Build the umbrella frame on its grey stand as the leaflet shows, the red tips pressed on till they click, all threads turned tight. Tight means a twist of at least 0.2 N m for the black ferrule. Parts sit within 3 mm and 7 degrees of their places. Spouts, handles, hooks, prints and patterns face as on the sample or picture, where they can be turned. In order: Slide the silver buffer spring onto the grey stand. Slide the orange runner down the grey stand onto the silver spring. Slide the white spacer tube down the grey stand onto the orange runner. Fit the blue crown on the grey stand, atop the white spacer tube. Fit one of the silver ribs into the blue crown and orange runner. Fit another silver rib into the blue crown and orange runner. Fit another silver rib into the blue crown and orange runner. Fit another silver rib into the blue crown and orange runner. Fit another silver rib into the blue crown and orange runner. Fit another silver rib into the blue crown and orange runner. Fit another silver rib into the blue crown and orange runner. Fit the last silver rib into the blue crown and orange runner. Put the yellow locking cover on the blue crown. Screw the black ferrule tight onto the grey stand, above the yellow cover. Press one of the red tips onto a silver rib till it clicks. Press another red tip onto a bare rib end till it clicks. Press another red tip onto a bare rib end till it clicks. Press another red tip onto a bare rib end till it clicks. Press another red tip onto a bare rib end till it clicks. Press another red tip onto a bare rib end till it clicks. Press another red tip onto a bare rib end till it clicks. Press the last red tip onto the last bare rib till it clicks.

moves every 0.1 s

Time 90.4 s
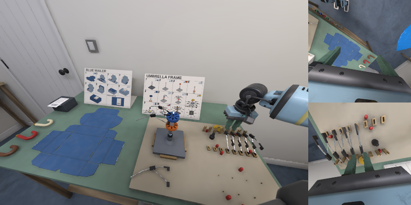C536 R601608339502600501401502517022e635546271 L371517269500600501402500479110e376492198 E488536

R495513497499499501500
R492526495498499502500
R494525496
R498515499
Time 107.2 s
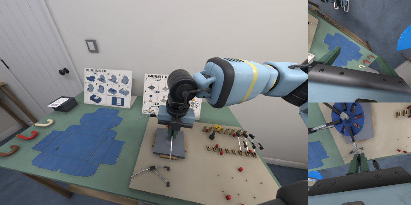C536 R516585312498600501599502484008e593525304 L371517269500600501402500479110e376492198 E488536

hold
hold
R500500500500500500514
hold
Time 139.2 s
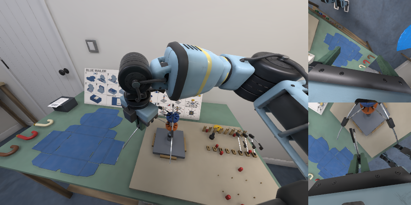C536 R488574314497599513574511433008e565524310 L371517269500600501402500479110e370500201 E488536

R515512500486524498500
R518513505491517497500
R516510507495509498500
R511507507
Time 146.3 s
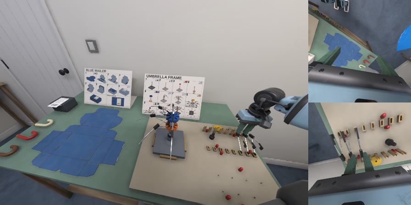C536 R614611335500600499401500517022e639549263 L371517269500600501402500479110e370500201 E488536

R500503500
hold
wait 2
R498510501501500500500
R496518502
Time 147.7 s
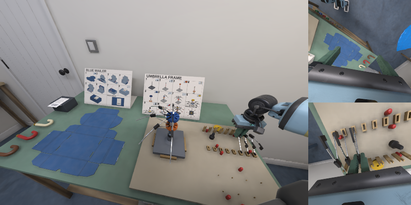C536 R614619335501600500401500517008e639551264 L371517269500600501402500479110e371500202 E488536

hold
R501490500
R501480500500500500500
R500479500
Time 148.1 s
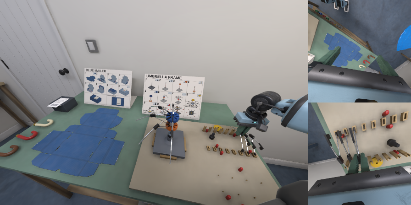C536 R614613335500600501401500517008e639550263 L371517269500600501402500479110e370500201 E488536

R500485499
R500492500
hold
hold
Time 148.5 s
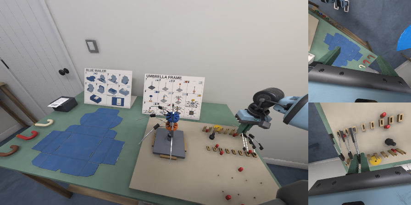C536 R614610335500600500401500517008e639549263 L371517269500600501402500479110e370500201 E488536

hold
R486493503500505500500
R470486507500510500500e493495516
R457480511500513500500
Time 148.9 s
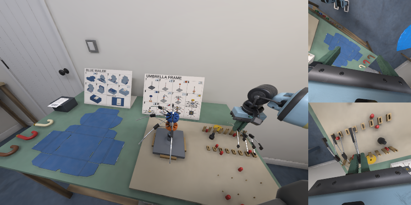C536 R605607337500600501404500527008e637549266 L371517269500600501402500479110e370500201 E488536

R450476513500517500500
R447476513500518500500
R446475513500518500500
R446475513500518500500
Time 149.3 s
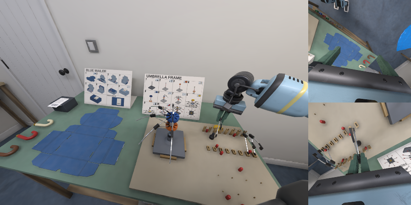C536 R581596344501600501414500552008e629547280 L371517269500600501402500479110e370500201 E488536

R446476514500518500500
R446475514500518500500
R446475513500518500500
R448476512501518500500e461486529
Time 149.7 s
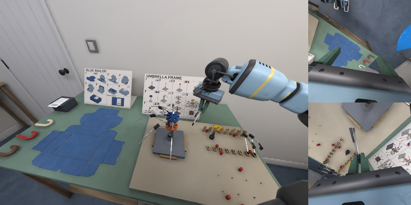C536 R558585350501600501432500573008e614543295 L371517269500600501402500479110e370500201 E488536

R452479510501516500500e463485524
R460487502500511500500
R470497492500505500500
R480500489
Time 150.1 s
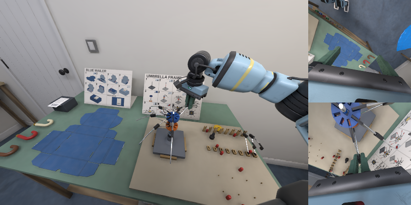C536 R542580349501600502442500582008e602539303 L371517269500600501402500479110e371500201 E488536

R487502491
R493501495
hold
R500500500
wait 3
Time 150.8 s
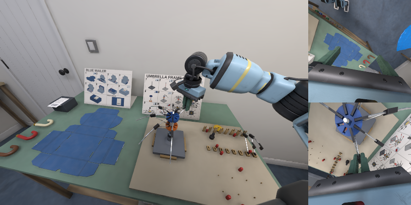C536 R539580348501600502442499581008e600539304 L371517269500600501402500479110e371500201 E488536

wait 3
R501503499499501500500
R502506498499501499500
R502507499499500499500
R501506500
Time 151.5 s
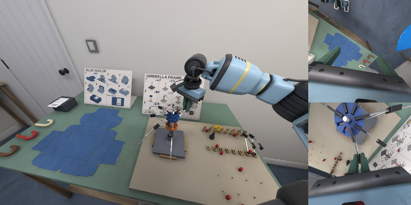C536 R539582347502600500442501582008e600540304 L371517269500600501402500479110e370500201 E488536

R500507500
R500507500
R500505500
hold
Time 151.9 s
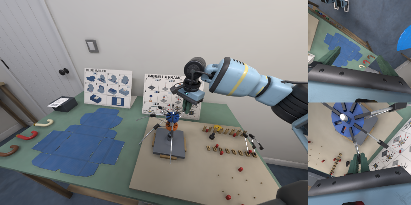C536 R539585347502600500442501582008e601541304 L371517269500600501402500479110e371500201 E488536

hold
hold
R500500500500500500514
hold
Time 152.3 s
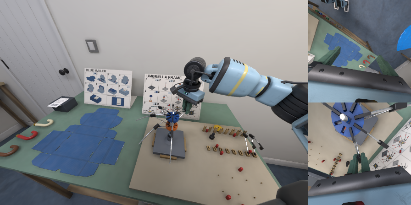C536 R539585347502600500442501582018e601541304 L371517269500600501402500479110e371500201 E488536

hold
hold
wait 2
R502484499
R508470498500498500500
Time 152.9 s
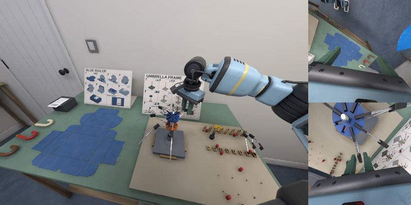C536 R540584347502600500442501582022e601540304 L371517269500600501402500479110e370500201 E488536

R528476496500493500500
R549491492500488500500
R560498491500485501500e543503471
R562501490500484501500e542503467
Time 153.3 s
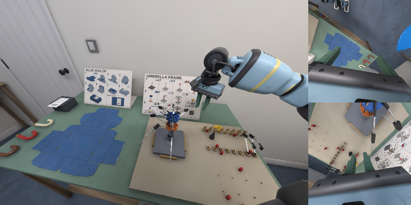C536 R558576344501600500430501572022e614539295 L371517269500600501402500479110e370500201 E488536

R559505490500485500500e537505467
R558510491500485500500e533509467
R557518491499484500500e529510467
R555524492499484500500e526509466
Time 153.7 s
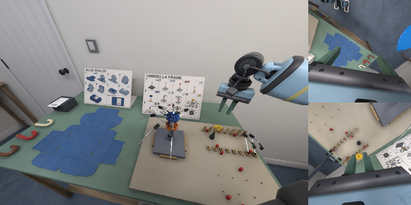C536 R581579340501600501417500556022e629542280 L371517269500600501402500479110e371499201 E488536

R552530492500485500500
R550535492500485500500
R549535493500485500500
R548534493500485501500
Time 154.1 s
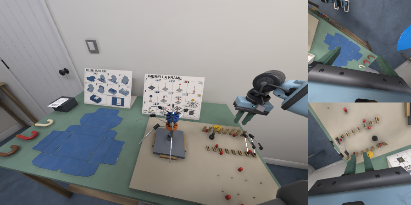C536 R607595336501600500405501532022e638547266 L371518269500600501402500479110e370500201 E488536

R541531493501487501500
R532527495501490500500
R518521498
R507515499500498500500
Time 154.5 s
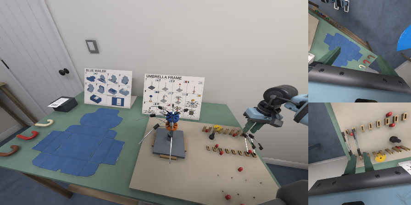C536 R621607333500600500402500518022e641548259 L371517269500600501402500479110e370500202 E488536

R501508500
hold
hold
hold
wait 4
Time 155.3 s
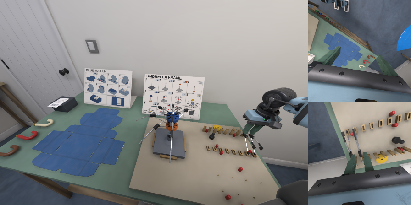C536 R621609333500600500401500517022e641548259 L371518269500600501402500479110e370500201 E488536

R500513501
R500525502500499499500
R500523502
R500514501
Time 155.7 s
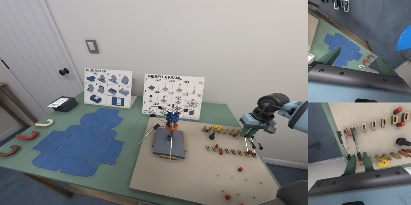C536 R621617334501600500401501516022e640549261 L371518269500600501402500479110e370500201 E488536

R500508500
R500505500
hold
hold
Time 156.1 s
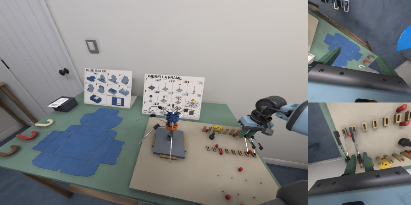C536 R621619334501600500401501516022e640550261 L371517269500600501402500479110e370500202 E488536

R500500500500500500478
hold
hold
hold
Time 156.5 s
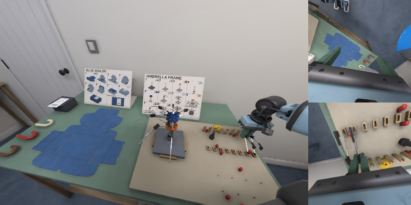C536 R621619334501600500401501516008e640550261 L371518269500600501402500479110e370500201 E488536

hold
hold
R500489500
R500479500
R500479499
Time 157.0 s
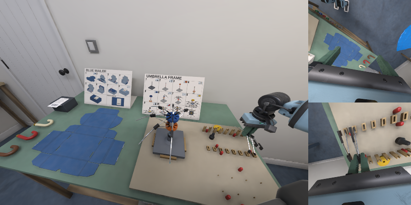C536 R621614334501600500401501516008e640549260 L371517269500600501402500479110e370500201 E488536

R500485499
R500492500
hold
hold
hold
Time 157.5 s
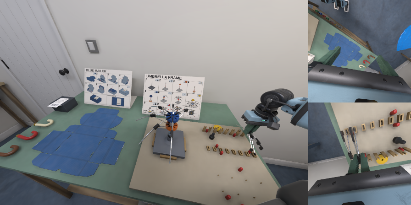C536 R621611334501600500401501516008e640549260 L371518269500600501402500479110e370500201 E488536

R489496496500510500500
R476491492500521500500
R464487489499529500500
R457485486499534500500
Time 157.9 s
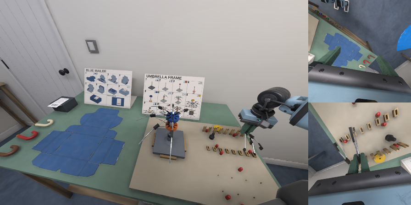C536 R612607331501600500410501543008e640548260 L371517269500600501402500479110e370500202 E488536

R454483485499537500500
R454483484499539500500e497496510
R454483485499539500500e494495514
R454483485499540500500e492497517
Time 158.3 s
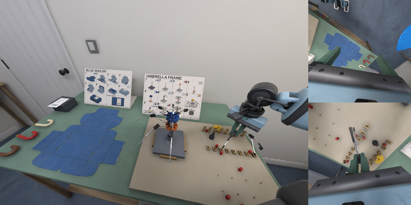C536 R591600325501600500447501585008e638547265 L371518269500600501402500479110e370500202 E488536

R454483484499540500500e490497520
R454483485500539500500e487495523
R454483485500539499500
R455484485499538500500
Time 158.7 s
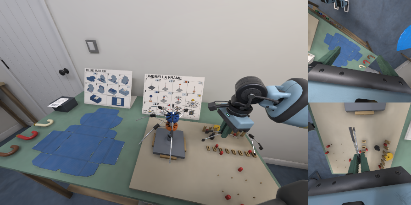C536 R571592318501600500504500600008e633545275 L371518269500600501402500479110e370500202 E488536

R455484485499538500500
R455483485499539499500
R455483486500539499500e473487530
R455484487500538500500
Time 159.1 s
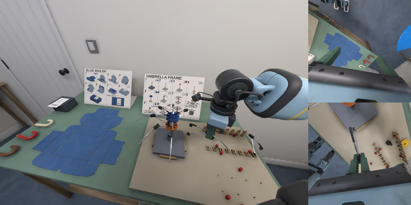C536 R553586313501600499552501586008e622541288 L371518269500600501402500479110e370500201 E488536

R460487492500532500500
R469493504500520500500
R478499513500510500500
R485502515
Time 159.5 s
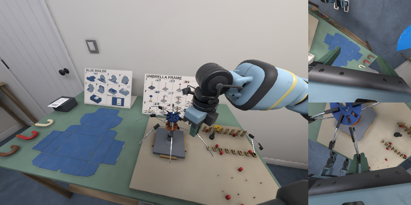C536 R537581312500600499581500559008e610538298 L371518269500600501402500479110e371500202 E488536

R492501511
R497500505
hold
hold
hold
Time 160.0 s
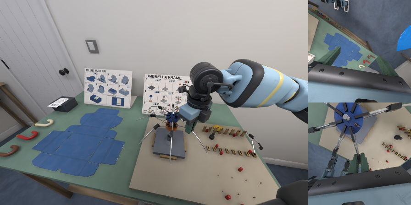C536 R534582315500600499582500558008e608538299 L371517269500600501402500479110e370500201 E488536

hold
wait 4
R498502501
R497504501500501500500
R498505500
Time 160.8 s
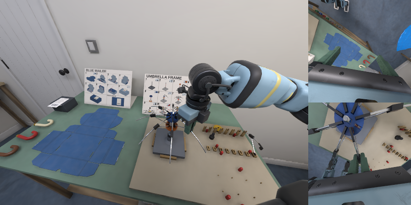C536 R533583316500600499582500557008e607539300 L371517269500600501402500479110e370500201 E488536

R500505500
R500507500
R500508500
hold
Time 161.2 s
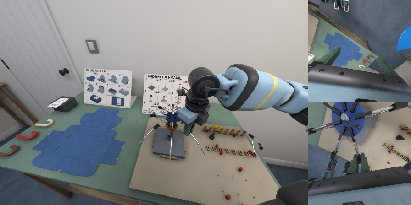C536 R533585316500600499582500557008e607540300 L371517269500600501402500479110e370500201 E488536

hold
R500500500
hold
R500500500500500500514
hold
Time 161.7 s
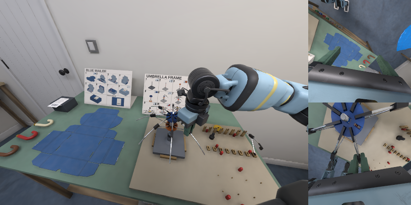C536 R533585316500600499582500557015e607540300 L371517269500600501402500479110e370500201 E488536

hold
hold
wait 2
R502484501500499500500
R508470502500495500500
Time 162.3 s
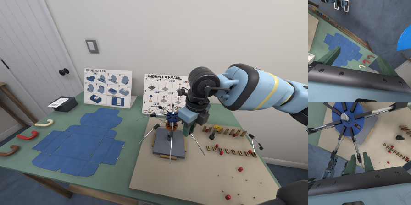C536 R534583316500600499582500558022e607539300 L371517269500600501402500479110e370500201 E488536

R528476505500481501500e522493484
R549491509500468501500e536502473
R557498510500463501500e539507468
R556500510500463501500e534508468
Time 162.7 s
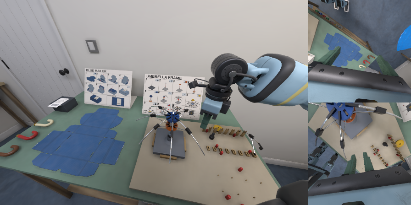C536 R551576319499600499553501585022e620539290 L371518269500600501402500479110e370500202 E488536

R555501510500463500500
R554503510500462500500
R553507511501462500500
R552512510501463500500
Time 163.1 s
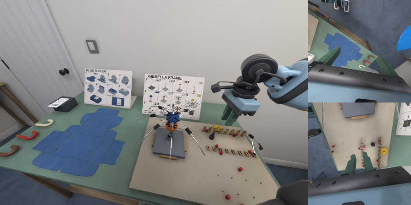C536 R573578323500600499506501600022e632543276 L371518270500600501402500479110e370500202 E488536

R550516510501463500500
R548521509500463500500
R548525509500462501500
R549528509501462501500
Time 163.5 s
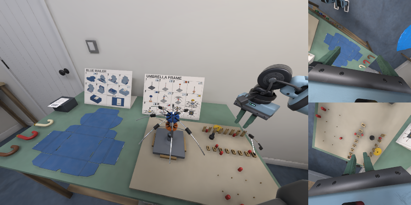C536 R595586327500600499452501588022e639546264 L371518269500600501402500479110e370500202 E488536

R549530510501462500500
R548530510501461500500
R547529509501462500500
R540526507501468500500
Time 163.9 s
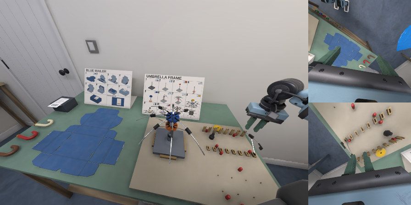C536 R619600331500600499409500541022e641547258 L371518269500600501402500479110e370500201 E488536

R531523506501475500500
R518519504501485500500
R507515502501493499500
R502508501
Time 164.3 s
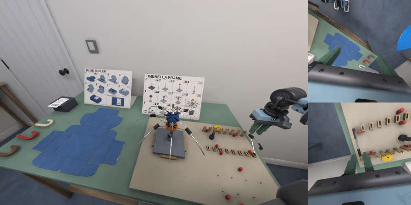C536 R629608332500600500402500517022e641548257 L371518269500600501402500479110e370500201 E488536

hold
R499500500
hold
hold
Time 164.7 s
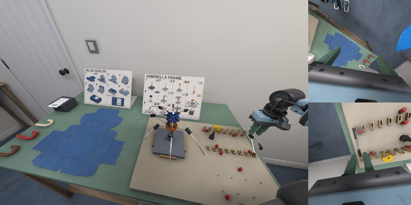C536 R629610332500600500401500516022e641548257 L371518269500600501402500479110e370500202 E488536

R500513501
R500524501500501501500
R500522500
R500514500
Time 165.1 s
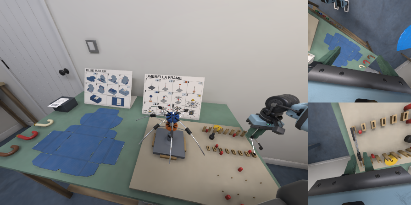C536 R629616333500600500401500517022e641549258 L371518270500600501402500479110e370500202 E488536

R500509500
R500505500
hold
hold
